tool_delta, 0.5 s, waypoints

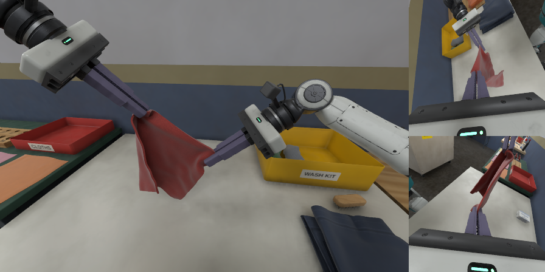R 14 240 315, -79 62 0, -15 -19 97, 3. L -143 111 328, 59 77 25, -18 43 -88, 4. Base. Head 0 29. Camera 461, 0 48 88, 100 0 0

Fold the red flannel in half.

R499510453485470494498 L485509517507479489501 B500500500 E501500
